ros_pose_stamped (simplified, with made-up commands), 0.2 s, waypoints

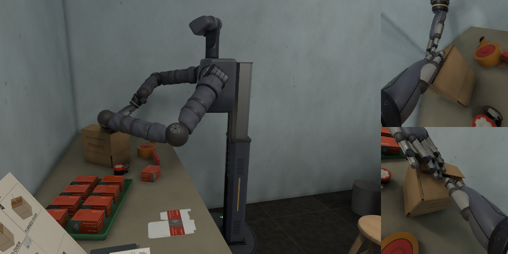R 527 -14 963, 6 2 -100, 94 34 6, 31, tips 55 104 74, 27 144 96, 4 156 98, -18 146 97, -39 121 88. L 547 152 948, 7 -35 -93, -17 92 -35, 27, tips 56 -104 74, 27 -143 97, 7 -148 108, -17 -144 97, -40 -124 85. Base. Camera 254 1364 1320, -7 -97 -25, -100 7 1
right_pose: {position: {x: 0.5266, y: -0.0140, z: 0.9630}, orientation: {x: 0.573, y: 0.819, z: 0.026, w: 0.019}}
right_gripper: {position: 0.0314}
right_thumb: {thumb_x: 0.0551, thumb_y: 0.1038, thumb_z: 0.0740}
right_index: {index_x: 0.0266, index_y: 0.1439, index_z: 0.0962}
right_middle: {middle_x: 0.0038, middle_y: 0.1564, middle_z: 0.0983}
right_ring: {ring_x: -0.0180, ring_y: 0.1455, ring_z: 0.0966}
right_little: {little_x: -0.0394, little_y: 0.1210, little_z: 0.0878}
left_pose: {position: {x: 0.5472, y: 0.1517, z: 0.9480}, orientation: {x: -0.089, y: 0.980, z: -0.179, w: 0.021}}
left_gripper: {position: 0.0267}
left_thumb: {thumb_x: 0.0556, thumb_y: -0.1040, thumb_z: 0.0744}
left_index: {index_x: 0.0267, index_y: -0.1433, index_z: 0.0965}
left_middle: {middle_x: 0.0072, middle_y: -0.1479, middle_z: 0.1077}
left_ring: {ring_x: -0.0175, ring_y: -0.1445, ring_z: 0.0971}
left_little: {little_x: -0.0399, little_y: -0.1236, little_z: 0.0846}
base: {forward: 0.0000, left: 0.0000, turn_left: 0.000}

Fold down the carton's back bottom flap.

right_pose: {position: {x: 0.5258, y: -0.0149, z: 0.9578}, orientation: {x: 0.572, y: 0.820, z: 0.014, w: 0.011}}
right_gripper: {position: 0.0277}
right_thumb: {thumb_x: 0.0555, thumb_y: 0.1041, thumb_z: 0.0738}
right_index: {index_x: 0.0265, index_y: 0.1429, index_z: 0.0979}
right_middle: {middle_x: 0.0058, middle_y: 0.1494, middle_z: 0.1063}
right_ring: {ring_x: -0.0178, ring_y: 0.1446, ring_z: 0.0976}
right_little: {little_x: -0.0402, little_y: 0.1228, little_z: 0.0850}
left_pose: {position: {x: 0.5350, y: 0.1373, z: 0.9294}, orientation: {x: -0.093, y: 0.971, z: -0.219, w: 0.022}}
left_gripper: {position: 0.0260}
left_thumb: {thumb_x: 0.0553, thumb_y: -0.1041, thumb_z: 0.0745}
left_index: {index_x: 0.0263, index_y: -0.1434, index_z: 0.0962}
left_middle: {middle_x: 0.0063, middle_y: -0.1470, middle_z: 0.1086}
left_little: {little_x: -0.0401, little_y: -0.1247, little_z: 0.0838}
